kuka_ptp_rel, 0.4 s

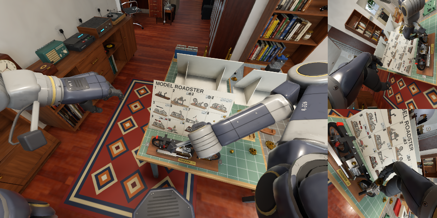R joints 35 91 -117 135 47 -97 98, 311 -185 189, -13 -39 -91, 99 -2 -13, 15, tips 6 33 123, 24 64 125, 6 62 124, -10 42 61, -21 39 55. L joints 76 92 -59 129 105 -60 -12, 364 142 410, 36 -8 -93, -38 90 -23, 38, tips 15 -11 124, 15 -83 125, 6 -44 74, -10 -40 66, -22 -39 59. Torso joints 702. Base. Head -5 52. Camera 97 4 710, 61 -6 -79, -9 -100 1

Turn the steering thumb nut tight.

R: PTP_REL {A1 17.32, A2 8.53, A3 2.94, A4 -0.50, A5 8.75, A6 30.55, A7 -43.45}
R: GRIP(30.5)
R: SET_thumb({thumb_x 0.8, thumb_y -2.2, thumb_z 0.1})
R: SET_index({index_x -0.4, index_y 0.8, index_z -0.2})
R: SET_middle({middle_x 0.1, middle_y 0.5, middle_z -0.3})
R: SET_ring({ring_x 0.1, ring_y 0.3, ring_z 2.1})
R: SET_little({little_x 0.1, little_y 1.0, little_z 2.4})
L: PTP_REL {A1 -0.39, A2 0.45, A3 0.13, A4 -0.14, A5 -0.01, A6 0.05, A7 0.44}
L: GRIP(37.9)
SET_torso({t1 -1.2})
